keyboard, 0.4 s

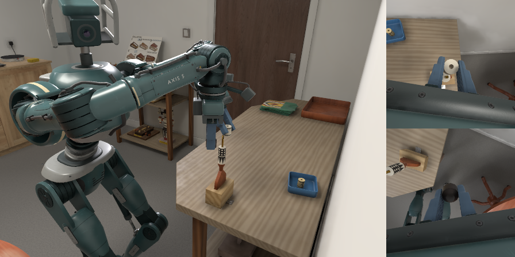R 46 305 609, 0 100 1, -1 1 -100, 26. L 109 333 752, 44 76 -47, -74 0 -68, 23. Base. Camera 608, 0 40 91, 100 -1 0

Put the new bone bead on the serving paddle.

R> x10 L> a10 f10 w9 x10
